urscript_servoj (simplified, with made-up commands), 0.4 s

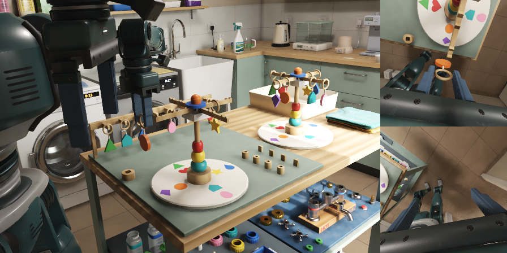R joints 123 66 -92 120 -63 107 -122, 339 -272 1237, 0 0 -100, 0 -100 0, 110. L joints 86 43 -77 133 -85 100 130, 308 130 1100, 0 1 -100, 63 -78 -1, 37. Torso joints 495. Base. Camera 489 -680 1372, -8 94 -34, 100 6 -5
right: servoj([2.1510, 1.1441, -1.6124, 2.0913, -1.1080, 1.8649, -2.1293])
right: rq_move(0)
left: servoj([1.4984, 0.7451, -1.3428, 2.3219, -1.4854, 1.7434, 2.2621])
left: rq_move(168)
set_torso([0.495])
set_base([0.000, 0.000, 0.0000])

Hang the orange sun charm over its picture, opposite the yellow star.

right: servoj([2.1510, 1.1445, -1.6122, 2.0905, -1.1077, 1.8651, -2.1302])
left: servoj([1.4881, 0.7695, -1.3422, 2.2856, -1.4986, 1.7399, 2.2193])
left: rq_move(182)
set_base([0.000, 0.000, -0.0001])
